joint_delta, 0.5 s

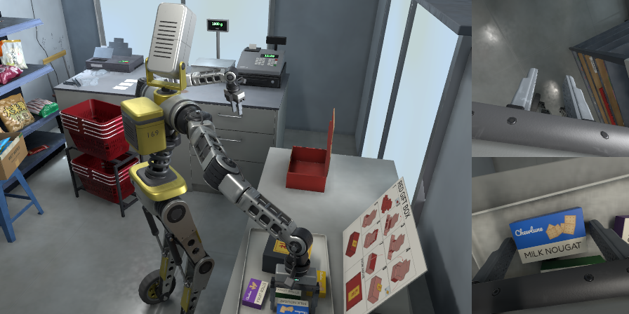R joints 92 111 -125 48 100 -61 70, 11 -790 883, -14 -15 -98, -74 68 0, 102. L joints 73 43 -67 92 68 -94 49, 528 230 1002, 20 3 -98, 9 -100 -1, 36. Torso joints 460. Base. Camera -565 -1323 1801, 50 71 -49, 82 -57 1

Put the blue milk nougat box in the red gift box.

R500500500500500500497492 B500500500
